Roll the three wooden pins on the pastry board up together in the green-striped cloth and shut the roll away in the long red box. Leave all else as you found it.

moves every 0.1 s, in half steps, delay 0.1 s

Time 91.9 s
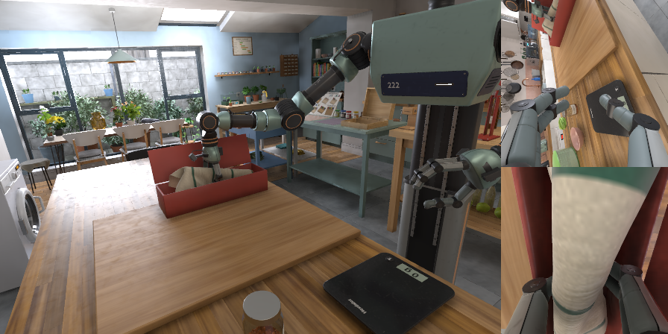C518 R460598500500600500444500583010t500487644i512512646m488516647e536542524 L594572397417552520553585498044t500531646i512470647m488470647e721545399

Rt500491501i500508500
Ri500503500m500501499
Rt500495500i500502500m500502500
hold
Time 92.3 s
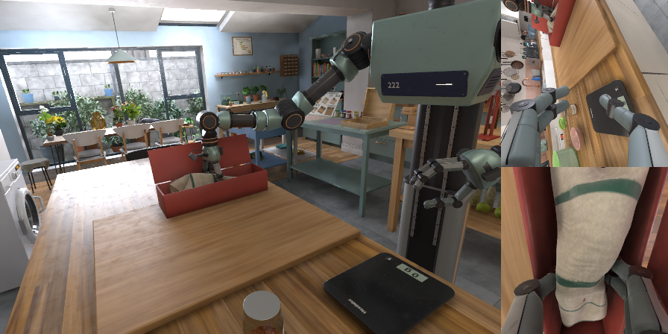C518 R460598500500600500444500583033t500474646i512524647m488524647e536542524 L594572397417552520553585498044t500531646i512470647m488470647e721545399

R502496502t500496500i500503500m500503500
Rt500498499i500503499
R504494502502502500500t500497499i500504499m500503500
R504494500t500500499i500502499
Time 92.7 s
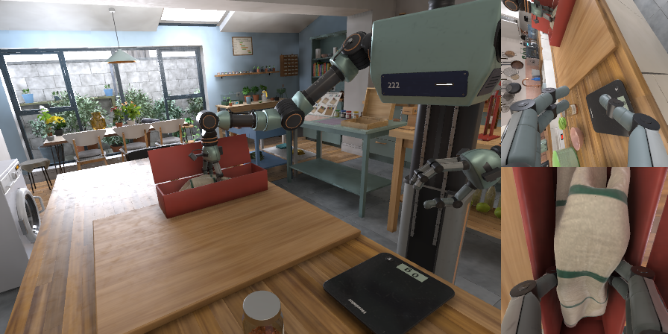C518 R460597500500600500444500583040t500469646i512527647m488526647e535542524 L594572397417552520553585498044t500531646i512470647m488470647e721545399

R502494500500502500500t500499500i500503500m500504500
R502494500m500503500
R502490502500504500500t500498500i500503500m500504500
R502486502
